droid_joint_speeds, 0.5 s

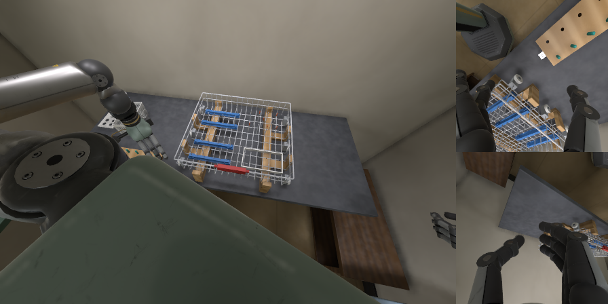R joints 110 97 -112 107 -54 19 -43, 494 -450 267, 46 45 -77, -81 57 -16, 25, tips 0 -22 145, 23 20 147, 0 21 146, -23 20 147. L joints 84 112 -93 126 -80 0 -8, 250 510 192, 1 -6 -100, 37 93 -5, 125, tips 0 71 145, 23 -102 130, 0 -72 147, -23 -102 129. Torso joints 850. Base. Camera 111 36 733, 45 28 -85, 54 -84 0

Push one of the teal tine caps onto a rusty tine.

[0.00, 0.00, 0.00, 0.00, 0.00, 0.00, 0.00, 0.80, 0.000, 0.000, 0.000, 0.000, 0.000, 0.000, 0.000, 0.000, 0.000, 0.000, 0.000, 0.000, -0.41, 0.08, -0.01, -0.64, 0.41, 0.20, -0.22, 0.27, 0.000, -0.022, 0.001, 0.000, 0.000, 0.000, 0.000, 0.034, 0.001, 0.000, 0.000, 0.000, 0.000, 0.000, 0.000, 0.000]
